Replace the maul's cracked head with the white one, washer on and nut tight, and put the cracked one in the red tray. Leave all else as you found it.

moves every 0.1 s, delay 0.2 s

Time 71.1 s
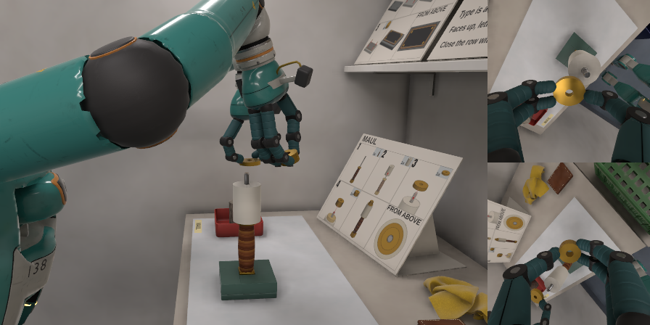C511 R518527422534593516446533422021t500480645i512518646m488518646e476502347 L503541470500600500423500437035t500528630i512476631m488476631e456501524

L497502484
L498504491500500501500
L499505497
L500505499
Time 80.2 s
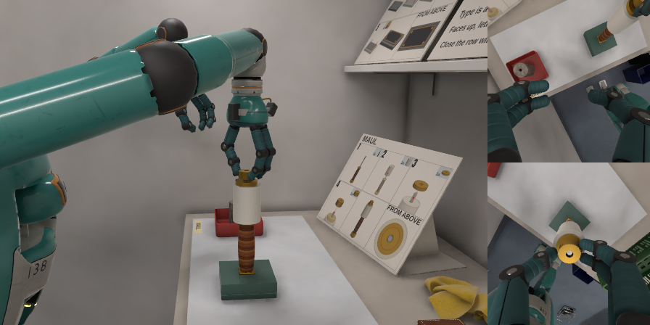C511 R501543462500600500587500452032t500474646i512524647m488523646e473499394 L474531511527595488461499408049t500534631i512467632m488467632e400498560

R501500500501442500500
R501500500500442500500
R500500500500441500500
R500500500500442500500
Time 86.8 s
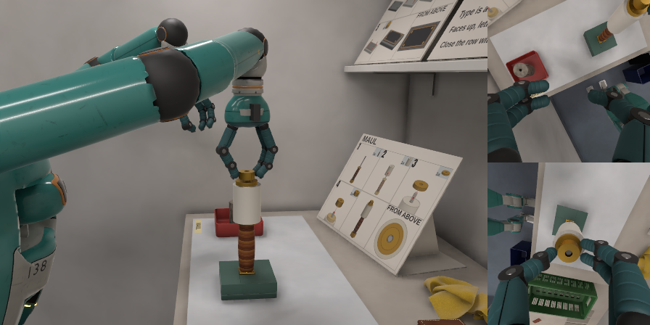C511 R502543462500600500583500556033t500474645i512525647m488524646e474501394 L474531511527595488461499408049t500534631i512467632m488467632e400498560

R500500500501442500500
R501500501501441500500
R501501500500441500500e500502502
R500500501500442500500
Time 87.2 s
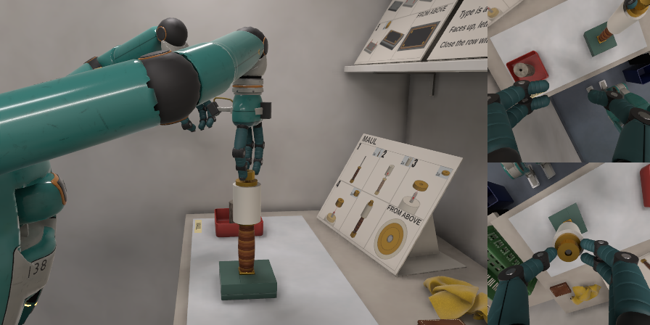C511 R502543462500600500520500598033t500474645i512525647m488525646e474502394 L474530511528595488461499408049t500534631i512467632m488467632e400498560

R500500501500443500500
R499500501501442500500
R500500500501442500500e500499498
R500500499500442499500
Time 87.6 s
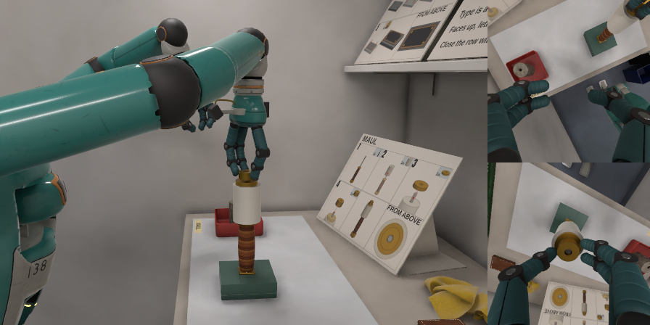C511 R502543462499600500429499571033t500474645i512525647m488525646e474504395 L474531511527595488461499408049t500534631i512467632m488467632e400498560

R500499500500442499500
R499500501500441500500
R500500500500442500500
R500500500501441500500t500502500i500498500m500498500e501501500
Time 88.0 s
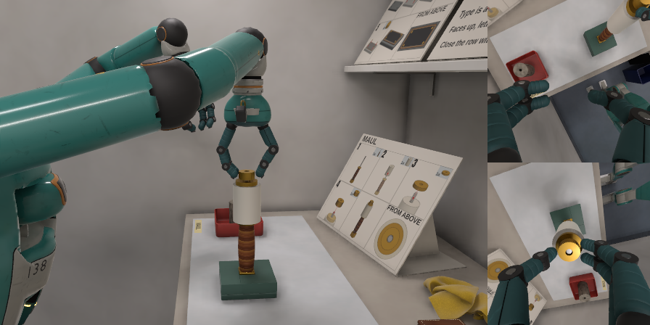C511 R502543462500600500400500491033t500474645i512525647m488525646e474504396 L474531511527595488461499408049t500534631i512467632m488467632e400498560

R499500500501442500500t500504499i500497499
R500500500500446500500t500503500i500496500m500497500
R500501500500466500500t500504500i500495500m500496500
Rt500504500m500496500
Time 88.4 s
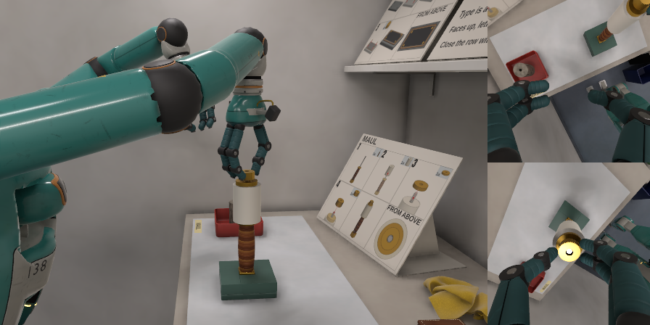C511 R502543462500600500434500425029t500477645i512523646m488524646e475505395 L474531511527595488461499408049t500534631i512467632m488467632e400498560

R500501500500498500500t500499500i500499500m500496500
Rt500499500m500496500
Rt500502499i500498499m500499500
Rt500511497i500492498m500495499
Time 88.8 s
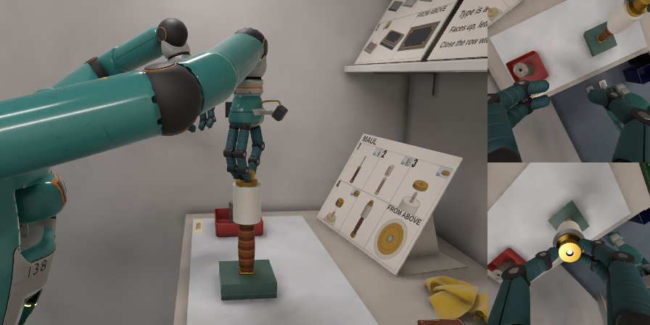C511 R502543462500600500451500413026t500477645i512521647m488520646e475505396 L474531511528595488461499408049t500534631i512467632m488467632e400498560

Rt500517494i500488496m500491497
Ri500487496m500490496
R500500500500504500500t500516494i500486496m500489496
R500500500500525500500m500489496e500497500
R500500500500546500500m500489496
R500500500500556500500t500516494i500486495
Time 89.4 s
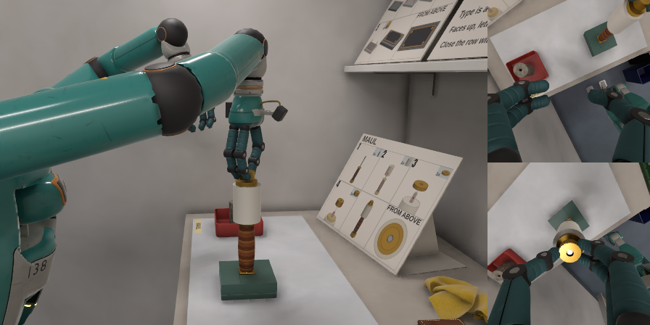C511 R502543462500600500445500417021t500480645i512519646m488518646e475505396 L474531511527595488461499408049t500534631i512467632m488467632e400498560

R500500500500559500500t500518493i500485495m500488496e500497499
R500500499500558500500t500520492i500484494m500486495
R500500499499559500500i500483494
R500500500499559500500m500485495e499497501
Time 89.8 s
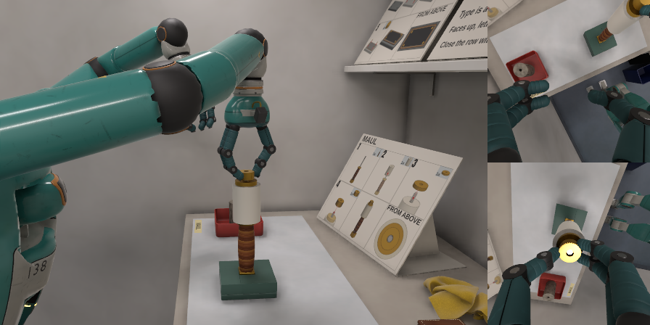C511 R502543462500600500403500474021t500480645i512519647m488518646e475505395 L474531511527595488461499408049t500534631i512467632m488467632e400498560

R500500500500559500500
R500500499500559500500
R500500500500558500500e499497498
R499500500500559500500
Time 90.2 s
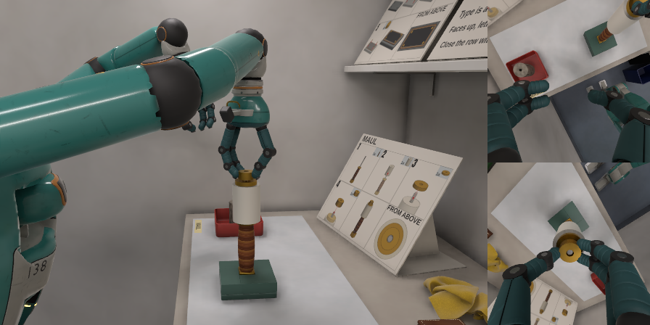C511 R502543462500600500419500558021t500480645i512519647m488518646e475504395 L474531511527595488461499408049t500534631i512467632m488467632e400498560

R499500500500558500500
R499500500500558501500
R499500500500558500500e500496501
R499500500500559500500
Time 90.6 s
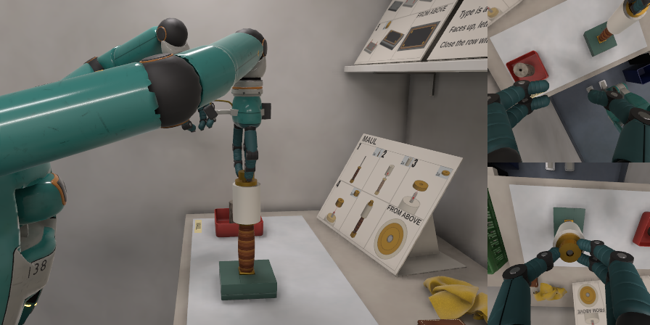C511 R502543462500600500503500600021t500480645i512519647m488518646e475503394 L474531511527595488461499408049t500534631i512467632m488467632e400498560

R499500500500559500500
R500500500500559500500e499495500
R500500500499558500500
R500500501500558501500
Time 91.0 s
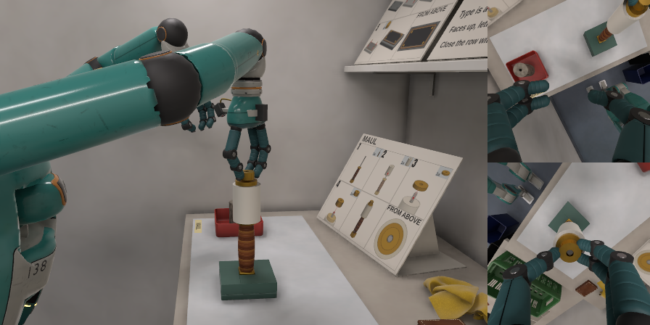C511 R501543462500600500580500560021t500480645i512519647m488518646e474501394 L474531511527595488461499408049t500534631i512467632m488467632e400498560

R500500501500559500500e499497501
R500500500500559500500
R500500500500558500500e499495499
R500500501500559500500
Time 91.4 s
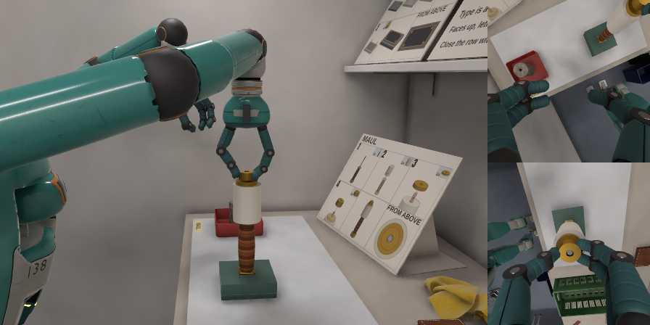C511 R501543462500600500598500478021t500480645i512519647m488518646e474500394 L474531511527595488461499408049t500534631i512467632m488467632e400498560

R500500501500558500500t500515494i500487496m500489496
R500500501500558500500t500505498i500496499m500496499e498495501
R501500500500551500500t500499500i500501500m500501500
R500500500500510501500t500498500i500502500m500502500
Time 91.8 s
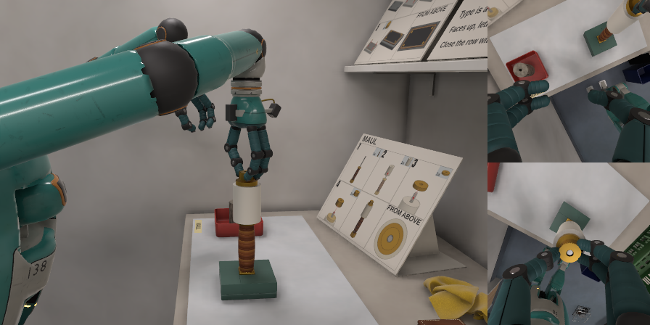C511 R501543462500600500545500411021t500480645i512519647m488518646e473498394 L474531511528595488461499408049t500534631i512467632m488467632e400498560

R500500500500466501500t500497500i500503500m500503500
R500499500500445500500t500497500i500504500m500504500e501503501
R500499499501442500500
R500499499501442500500
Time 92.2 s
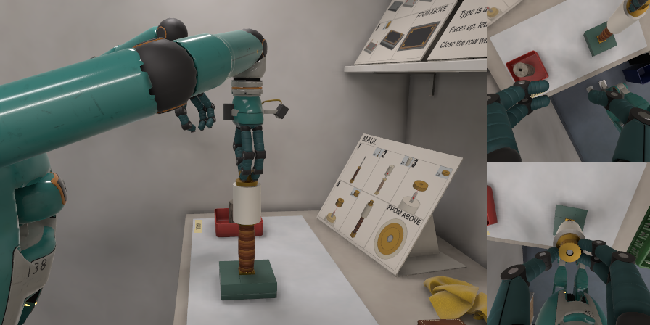C511 R501543462500600500550500413027t500477645i512522647m488521646e473499394 L474531511527595488461499408049t500534631i512467632m488467632e400498560

R501499499500441500500t500499500m500502500e500501501
R500499500500441499500t500499500
R500499500500442500500
R501500499500442500500t500499500
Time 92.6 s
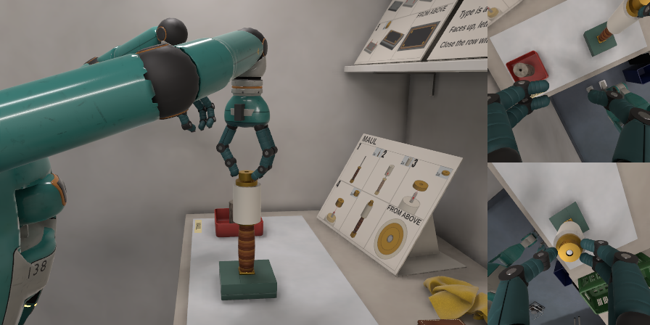C511 R502543462500600500598500482032t500475645i512525647m488524646e474500394 L474531511528595488461499408049t500534631i512467632m488467632e400498560

R501501500501442500500e501502500
R500501500501441500500
R500500500500442500500
R500500501500442500500
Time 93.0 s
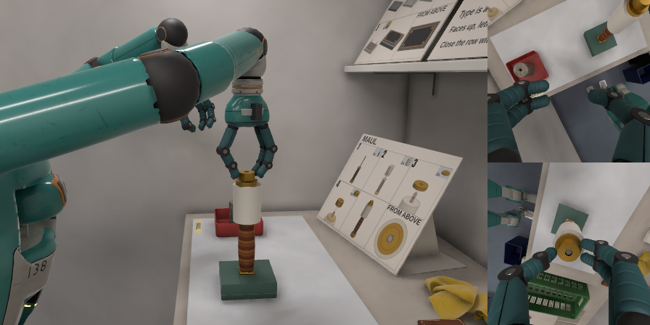C511 R502543462500600500576500564033t500474645i512525647m488525646e474501394 L474530511528595488461499408049t500534631i512467632m488467632e400498560

R500499501500442500500e499500500
R500500500500442500500
R500500500500441500500
R500500501500442500500
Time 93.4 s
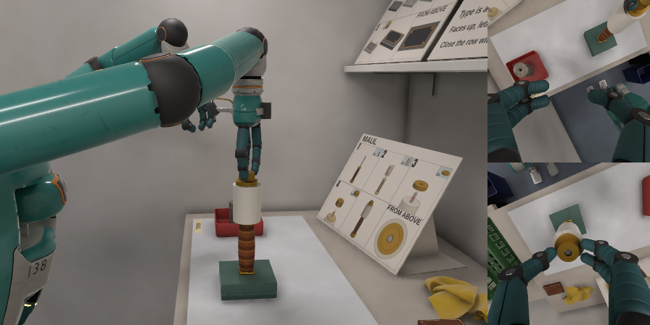C511 R502543462500600500499500600033t500474645i512525647m488525646e474502395 L474531511527595488461499408049t500534631i512467632m488467632e400498560

R500501501500441500500e499501499
R500500500500442500500
R500499500501442500500
R500500500501442500500
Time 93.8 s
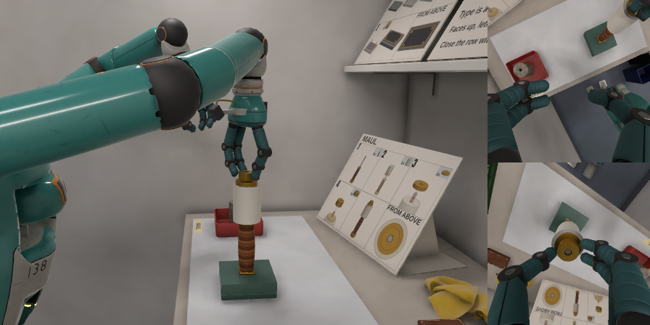C511 R502543462500600500430500571033t500474645i512525647m488525646e474503395 L474531511527595488461499408049t500534631i512467632m488467632e400498560

R500500500500442500500e500501501
R500500501500441499500
R499500501500441499500i500499500
R499500500500441500500t500504499i500496499m500497499e500501501
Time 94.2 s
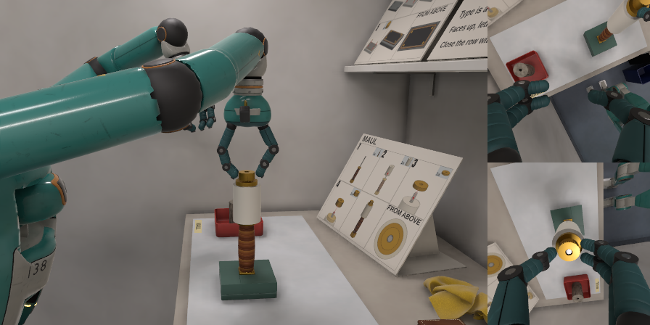C511 R502543462500600500400500492033t500474645i512525647m488525646e475504395 L474531511527595488461499408049t500534631i512467632m488467632e400498560

R500500500500446500500t500503500i500496500m500497500
R500501500500466500500t500504500i500494500m500496500
R500502500500488500500t500504501i500495500m500496501
Ri500498500m500496501
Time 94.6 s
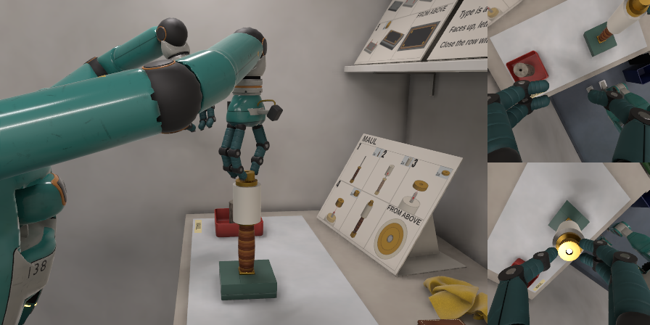C511 R502543462500600500441500419029t500476645i512522647m488523646e475505396 L474530511528595488461499408049t500534631i512467632m488467632e400498560

Rt500499500i500500499m500495500
Rm500494500
Rt500506498i500495498m500496498
Rt500515495i500489497m500492497
Rt500516495
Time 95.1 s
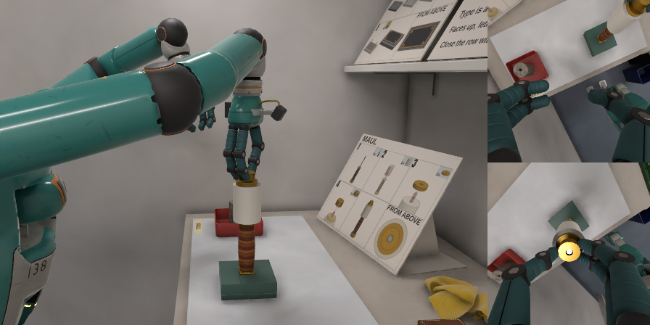C511 R501543462500600500450500413024t500477645i512520646m488518647e475505396 L474531511527595488461499408049t500534631i512467632m488467632e400498560

Rt500515495i500488497m500490496
R500500500500511500500t500515494i500487496m500488496
R500500500500534500500e500498500
R500500500500551500500
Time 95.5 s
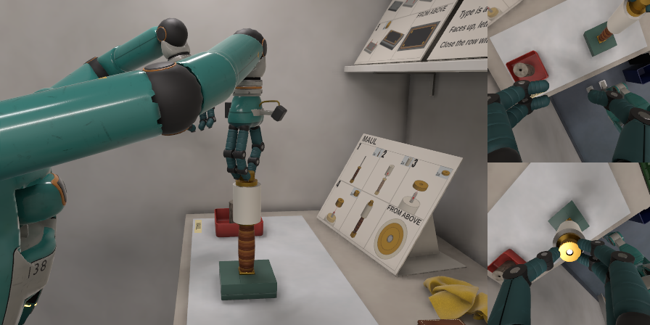C511 R502543462500600500445500417021t500480645i512519646m488518647e475505396 L474531511527595488461499408049t500534631i512467632m488467632e400498560

R500500500500557500500m500489496
R500500500500558501500t500516494i500487496m500488496e499496499
R500500500500558501500t500518493i500485495m500486495
R501500500500559500500t500519492i500484494
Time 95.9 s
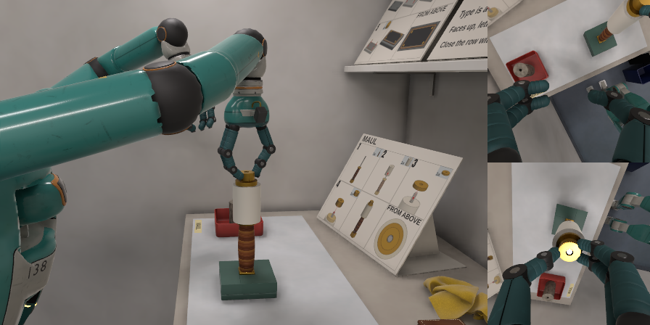C511 R502543462500600500401500483021t500480645i512519646m488518647e475504395 L474531511528595488461499408049t500534631i512467632m488467632e400498560

R500500500500558500500t500521491i500483494m500484494
R500500500499557500500e499497500
R500500500499558500500
R500500500500559500500
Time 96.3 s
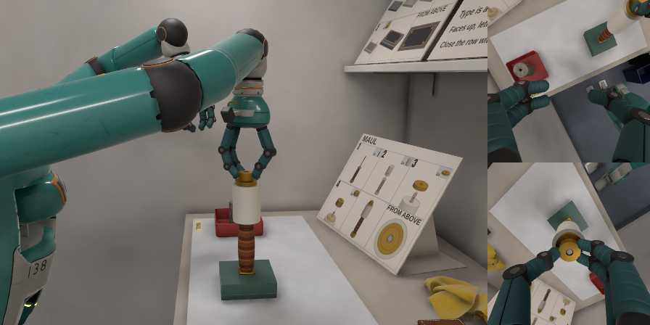C511 R502543462500600500424500565021t500480645i512519646m488518647e474504395 L474531511527595488461499408049t500534631i512467632m488467632e400498560

R500500499500558500500e500497498
R500500499500558500500
R500500500500559500500
R500500500500558501500
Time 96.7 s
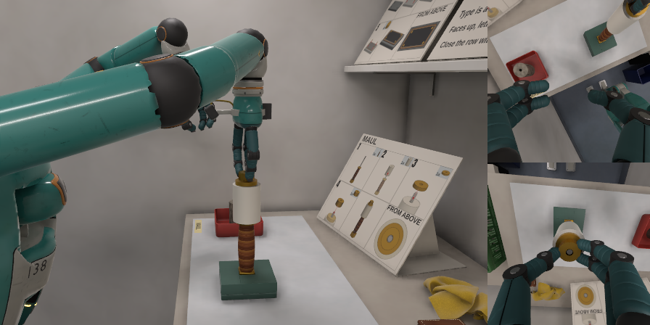C511 R502543462500600500501500600021t500480645i512519646m488518647e474503394 L474530511528595488461499408049t500534631i512467632m488467632e400498560

R500500500500559501500e499495499
R499500500500559500500
R499500499499559500500
R500500499499558500500
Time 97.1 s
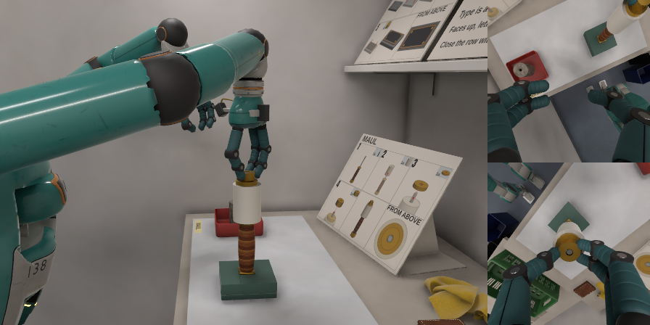C511 R502543462500600500571500571021t500480645i512519646m488518646e474502394 L474531511528595488461499408049t500534631i512467632m488467632e400498560

R500500500500558500500e499494498
R499500501500558500500
R500500500500558501500
R500500501500558500500
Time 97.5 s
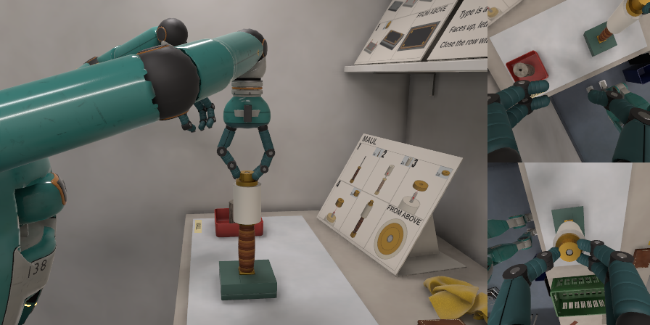C511 R502543462500600500598500480021t500480645i512519646m488518646e474500394 L474531511527595488461499408049t500534631i512467632m488467632e400498560

R500500501499558500500
R499500501499559501500t500512496i500490497m500491497e497494501
R500500500500558500500t500501500i500499500m500499500
R500500500500537500500t500499500i500501500m500501500
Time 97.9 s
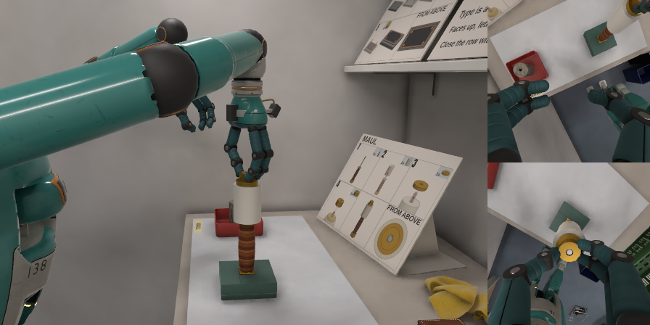C511 R501543462500600500548500412021t500480645i512519646m488518647e473499394 L474531511527595488461499408049t500534631i512467632m488467632e400498560

R500500500500492500500t500498500i500503500m500503500
R500500500500457500500t500497500i500504500m500504500
R500500500500445500500t500497500i500504500m500504500e501504500
R501499500500443500500
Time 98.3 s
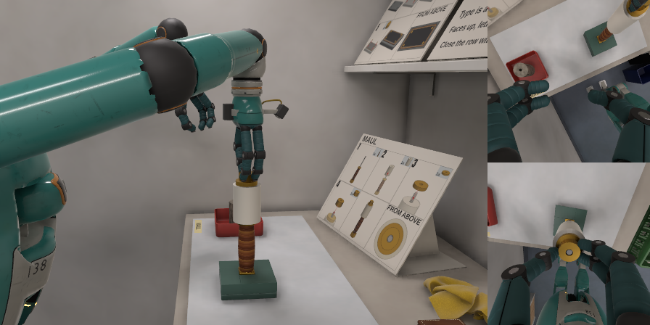C511 R501543462500600500547500412027t500477646i512522647m488521647e473499394 L474531511527595488461499408049t500534631i512467632m488467632e400498560

R501498499501443500500m500503500
R500499500501443500500e501502499
R500500499500443500500t500499500
R500500500500442500500
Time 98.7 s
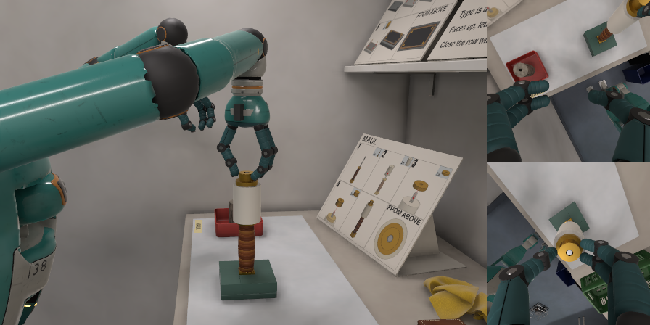C511 R502543462500600501597500477032t500475646i512525647m488524647e474500394 L474531511527595488461499408049t500534631i512467632m488467632e400498560

R501500500501443500500e501502500
R501500500501444500500
R500500500500444499500
R500501500500444499500
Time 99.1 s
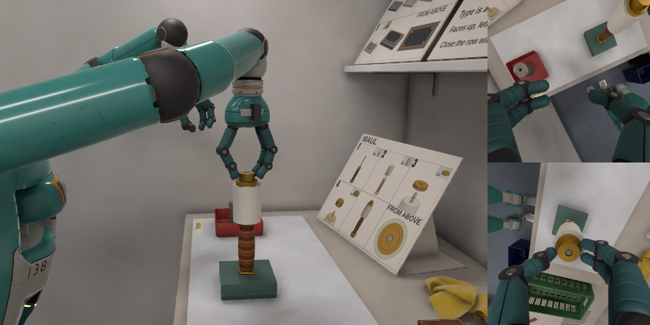C511 R502543462500600501580500559033t500474646i512525647m488525647e474501394 L474531511527595488461499408049t500534631i512467632m488467632e400498560

R500500500500443500500e500501501
R500500500500443500500
R500500501500443500500
R500500501500444500500
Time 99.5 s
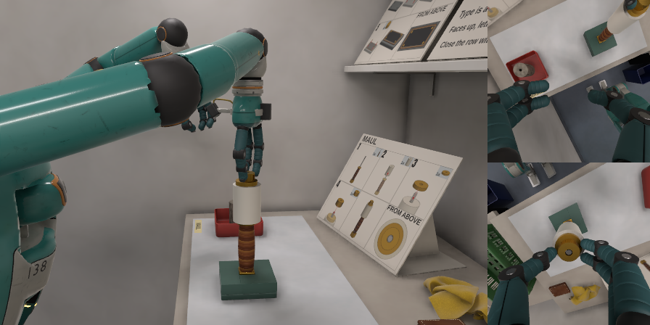C511 R502543462500600500508500600033t500474646i512525647m488525647e474503394 L474531511528595488461499408049t500534631i512467632m488467632e400498560

R501500501501443500500e500500501
R500500500501443500500
R500500500500443500500
R500501500500443500500
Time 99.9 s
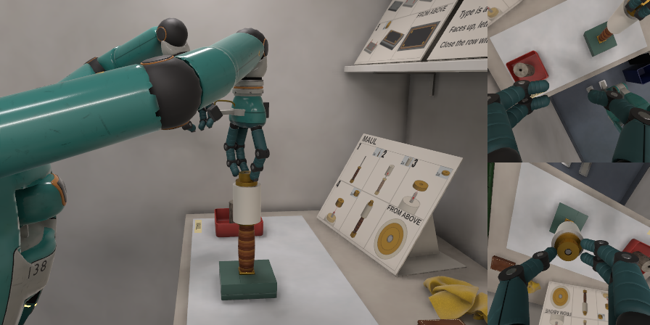C511 R502543462500600501430499571033t500474646i512525647m488525647e475503395 L474531511528595488461499408049t500534631i512467632m488467632e400498560

R500500501500443500500e499500501
R500499500500454499500
R500499500500476499500
hold
